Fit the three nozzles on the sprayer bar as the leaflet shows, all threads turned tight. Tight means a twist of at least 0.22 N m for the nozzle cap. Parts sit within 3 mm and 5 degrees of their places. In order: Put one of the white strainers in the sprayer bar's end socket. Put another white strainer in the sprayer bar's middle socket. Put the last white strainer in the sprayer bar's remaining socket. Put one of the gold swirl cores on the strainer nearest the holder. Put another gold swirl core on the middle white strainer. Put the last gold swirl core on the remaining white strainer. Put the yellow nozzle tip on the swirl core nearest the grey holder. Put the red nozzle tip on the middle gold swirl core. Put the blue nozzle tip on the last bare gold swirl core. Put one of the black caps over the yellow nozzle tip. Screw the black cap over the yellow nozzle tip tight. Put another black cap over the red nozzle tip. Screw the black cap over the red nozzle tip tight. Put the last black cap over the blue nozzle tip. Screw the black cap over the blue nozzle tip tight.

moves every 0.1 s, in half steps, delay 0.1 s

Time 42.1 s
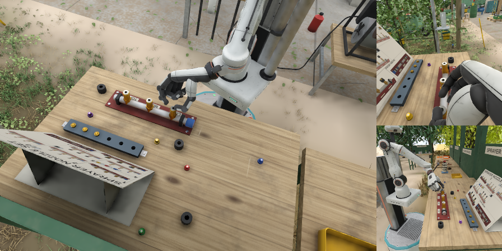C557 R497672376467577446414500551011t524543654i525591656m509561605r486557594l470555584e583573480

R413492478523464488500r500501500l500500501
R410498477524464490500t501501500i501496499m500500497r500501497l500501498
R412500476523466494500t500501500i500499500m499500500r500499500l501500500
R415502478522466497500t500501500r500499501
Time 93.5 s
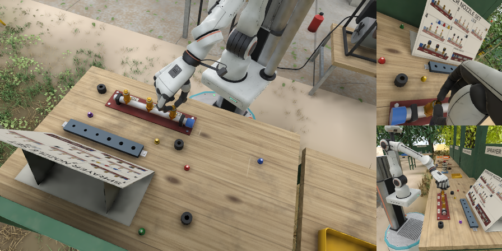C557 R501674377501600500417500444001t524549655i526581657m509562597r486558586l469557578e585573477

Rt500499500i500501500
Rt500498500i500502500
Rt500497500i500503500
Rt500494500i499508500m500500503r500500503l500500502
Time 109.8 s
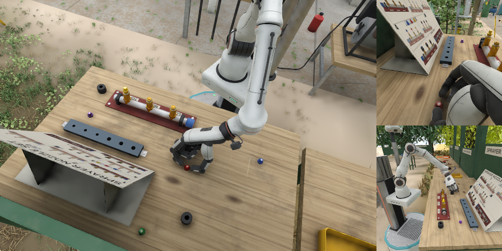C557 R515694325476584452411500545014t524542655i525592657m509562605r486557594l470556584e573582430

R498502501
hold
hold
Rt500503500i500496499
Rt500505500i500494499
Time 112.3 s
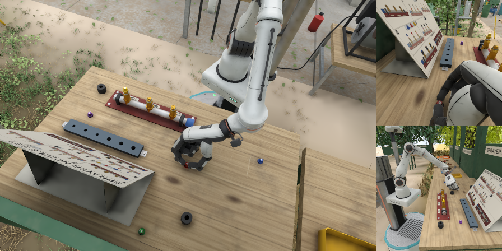C557 R514689326476584452411500545000t524550655i526580657m509563595r486559584l469558576e573581432

R472448549500502500500
R463444561
R458446571500504500500
R454446578
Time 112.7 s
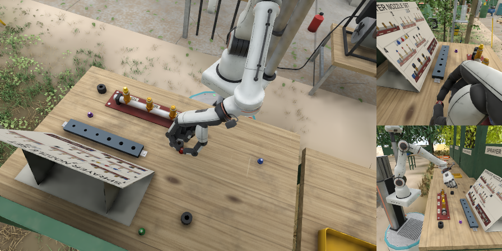C557 R508678336476584452411500546000t524550655i526580657m509563595r486559584l469558576e574576445

R451450582
R449456582500504500500
R450460584
R450466584503504501500
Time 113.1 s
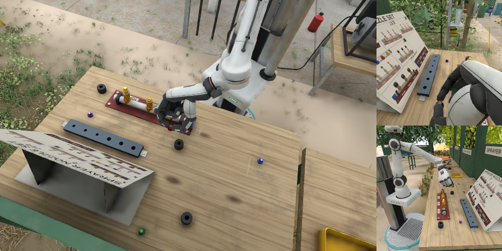C557 R497668353475584452412501548000t524550655i526580657m509563595r486559584l469558576e576573461

R449470587503504501500
R448476585
R454484576501504502500
R459496568
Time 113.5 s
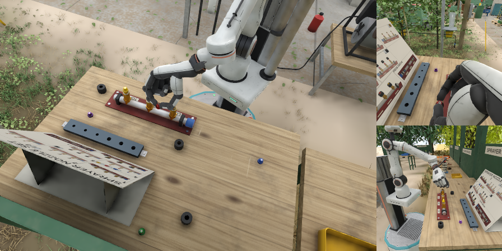C557 R486661371475584453413501549000t524550655i526580657m509563595r486559584l469558576e581573474

R466508558
R471518547501504502500
R482528529
R492532513
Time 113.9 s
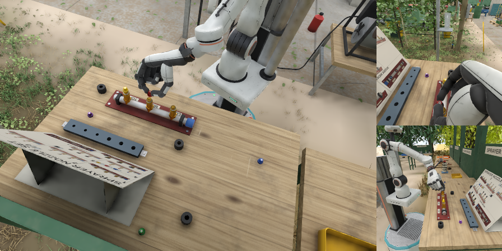C557 R478662384474584453414501550000t524550655i526580657m509563595r486559584l469558576e585573478

R497528505
R501516502
R501508502
hold
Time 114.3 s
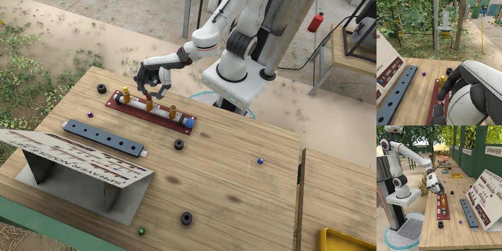C557 R477668385473584453414500551000t524550655i526580657m509563595r486559584l469558576e584573476

R500500500
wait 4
R500500500
hold
hold
hold
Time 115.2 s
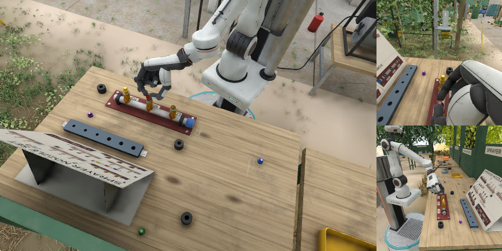C557 R477668385473584454414500551000t524550655i526580657m509563595r486559584l469558576e584573476

R501500502
R503504501
R503506501
R500506500
R500504500
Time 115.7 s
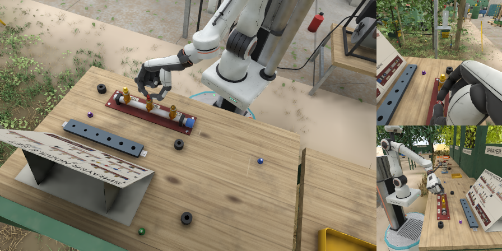C557 R477669385472584454414500551000t524550655i526580657m509563595r486559584l469558576e584573475

R500502500
R501502502
R501502502
R500502500
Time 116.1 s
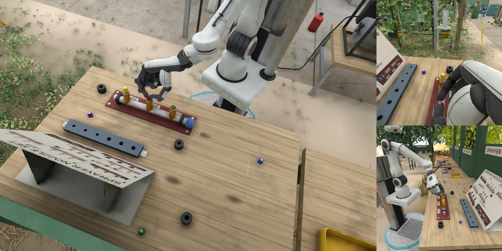C557 R477670385473584454414500551000t524550655i526580657m509563595r486559584l469558576e583573475

R500502500
R498502501
hold
R501500502
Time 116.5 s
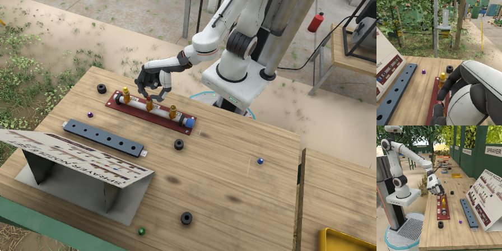C557 R477671385472584454414500551000t524550655i526580657m509563595r486559584l469558576e583573475

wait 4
Rt500502499i500498499
Rt500501500i500499500
Rt500499500i500501500
Rt500498500i500502500
Rt500498500i500502500
Rt500497500i500503500
Rt500492500i499508500m500500503r500499503l500499502
Rt500490500i499509499m500499507r500499506l501498504
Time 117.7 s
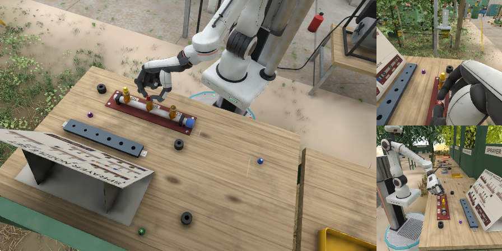C557 R477671385473584454414500551004t524547655i526583657m509563595r486559584l469558576e583573475

Rt500495500m500499508r500499506l501498504
Rt500501500m500500506r500500506l501498504
Rm500500504r500500503l500500502
Rr500500503l500500502
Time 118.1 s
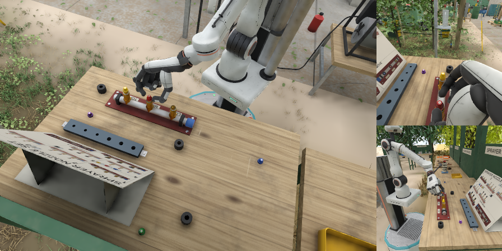C557 R477671385473584454414500551015t524540655i525592656m509562603r486557591l470555581e583573475

Rl500500502
hold
hold
R501488502
R503478503
